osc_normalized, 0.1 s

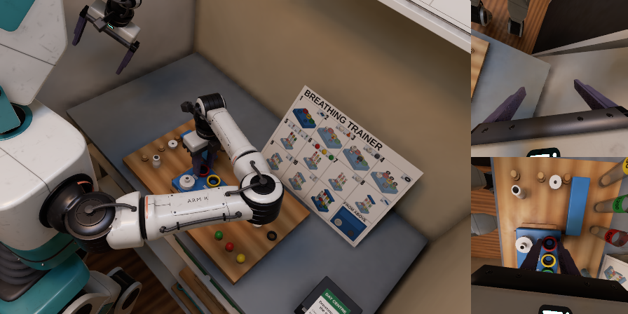R 446 -211 79, 0 0 -100, 96 -29 0, 39. L 455 194 271, -12 44 -89, -30 84 45, 128. Base. Camera -121 -554 993, 57 25 -78, 55 -82 14

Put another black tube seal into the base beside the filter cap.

[-0.003, -0.031, 0.032, 0.000, 0.000, 0.000, 0.39, 0.000, 0.000, 0.000, 0.000, 0.000, 0.000, -1.00, 0.000, 0.000, 0.000]
